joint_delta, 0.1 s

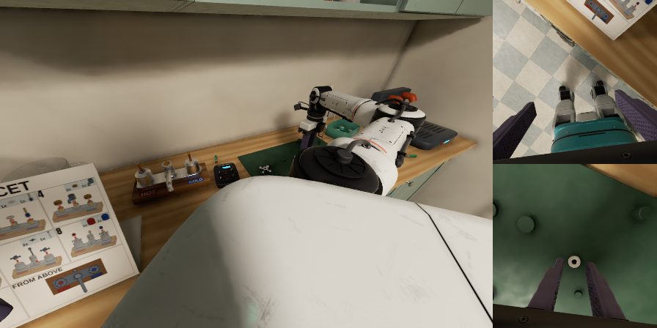R joints 94 124 -97 66 -91 86 -25, 36 -773 48, 0 0 -100, -54 -84 0, 36. L joints 126 19 -82 103 -51 100 -90, 304 29 324, 0 0 -100, 0 -100 0, 128. Torso joints 396. Base. Head -71 39. Camera 97 -81 496, 25 -73 -63, -95 -32 0

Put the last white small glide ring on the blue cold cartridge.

R502500494501500495502500 L500500500500500500500500 B500500500
